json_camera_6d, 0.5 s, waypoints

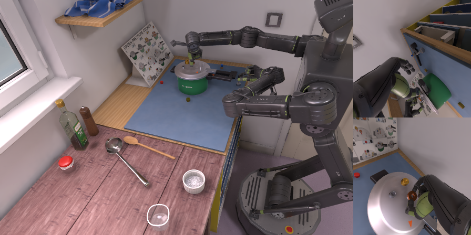R 92 -311 1390, 6 74 67, 16 -67 72, 13, tips 17 27 106, 18 66 107, 6 45 64, -10 42 58, -21 41 52. L 354 -220 1318, -87 4 49, -43 42 -80, 48, tips 15 -15 124, 24 -78 125, 6 -78 125, -10 -40 66, -21 -39 60. Base. Camera 877, -7 -74 -67
{"right": {"position": [0.092, -0.311, 1.390], "rotation": [-0.985, -0.066, 0.160, 0.163, -0.672, 0.723], "gripper": 0.013, "thumb": [0.017, 0.027, 0.106], "index": [0.018, 0.066, 0.107], "middle": [0.006, 0.045, 0.064], "ring": [-0.010, 0.042, 0.058], "little": [-0.021, 0.041, 0.052]}, "left": {"position": [0.354, -0.220, 1.318], "rotation": [0.239, 0.908, 0.343, -0.429, 0.416, -0.802], "gripper": 0.048, "thumb": [0.015, -0.015, 0.124], "index": [0.024, -0.078, 0.125], "middle": [0.006, -0.078, 0.125], "ring": [-0.010, -0.040, 0.066], "little": [-0.021, -0.039, 0.060]}, "base": [0.000, 0.000, 0.000]}

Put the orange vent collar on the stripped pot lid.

{"right": {"position": [0.092, -0.305, 1.393], "rotation": [-0.985, -0.065, 0.162, 0.163, -0.673, 0.722], "gripper": 0.010, "thumb": [0.017, 0.029, 0.105], "index": [0.018, 0.063, 0.106], "middle": [0.006, 0.045, 0.064], "ring": [-0.010, 0.041, 0.058], "little": [-0.021, 0.040, 0.053]}, "left": {"position": [0.304, -0.215, 1.343], "rotation": [0.237, 0.908, 0.345, -0.430, 0.416, -0.801], "gripper": 0.048, "thumb": [0.015, -0.016, 0.124], "index": [0.023, -0.078, 0.125], "middle": [0.006, -0.078, 0.125], "ring": [-0.010, -0.040, 0.066], "little": [-0.021, -0.039, 0.060]}, "base": [0.000, 0.000, 0.000]}
